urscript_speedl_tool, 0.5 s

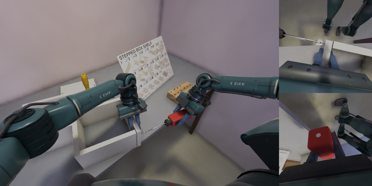R 173 496 366, -46 85 -26, 40 -6 -91, 42. L -17 483 313, 16 92 -35, -91 0 -41, 18. Base. Head -22 42. Camera 577, 0 67 74, 100 0 0

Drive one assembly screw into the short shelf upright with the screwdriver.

speedl(in_tool([-0.013, 0.000, 0.006, 0.00, 0.00, 0.00]), a=5) # right
rq_move(181) # right
speedl(in_tool([0.000, 0.000, 0.000, 0.00, 0.00, 0.00]), a=5) # left
rq_move(255) # left
set_base([0.000, 0.000, 0.000])
set_head([0.00, 0.00])
